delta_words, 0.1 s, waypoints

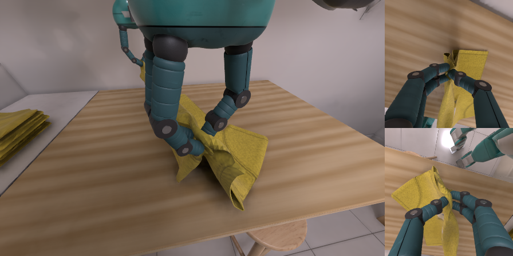R 8 99 107, -1 100 -1, -89 -1 -46, 1, tips 0 -9 143, 12 9 145, -12 9 145. L -169 103 470, -1 100 1, 89 0 46, 0, tips 0 6 142, 12 -6 144, -12 -6 144. Base. Head 35 40. Camera 266, 0 64 77, 100 0 0

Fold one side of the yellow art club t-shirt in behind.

R right 20 up 10 near 10 cw 2 close 1t500519490i500484493m500483492 L right 10 up 10 near 15 cw 1t500483490i500514493m500514493 B499500500 E500497
